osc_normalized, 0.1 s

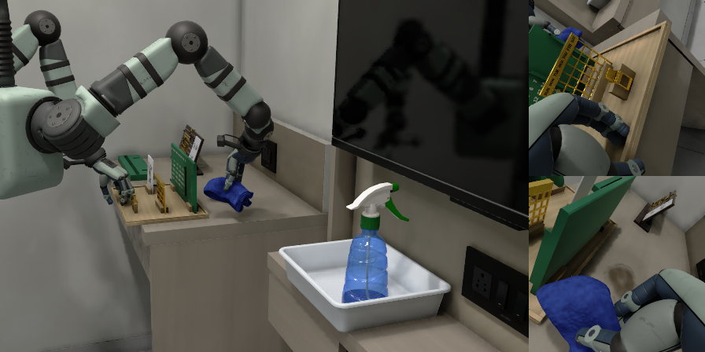R 470 -319 83, -18 15 -97, 68 73 -2, 8, tips 25 18 105, 17 41 105, 3 36 104, -10 38 102. L 348 -33 19, 7 -6 -100, -35 93 -8, 25, tips 12 -21 104, 20 -57 105, 5 -58 105, -8 -34 55. Base. Camera -757 -1220 507, 81 53 -25, 55 -84 2

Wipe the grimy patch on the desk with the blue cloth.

[0.071, 0.107, -0.060, 0.000, 0.000, 0.000, 0.99, 0.000, 0.000, 0.000, 0.000, 0.000, 0.000, 0.000, 0.000, 0.000, 0.000, 0.000, 0.000, 0.000, 0.000, 0.000, 0.000, 0.000, 0.000, 0.40, 0.000, 0.000, 0.000, 0.000, 0.000, 0.000, 0.000, 0.000, 0.000, 0.000, 0.000, 0.000, 0.000, 0.000, 0.000]
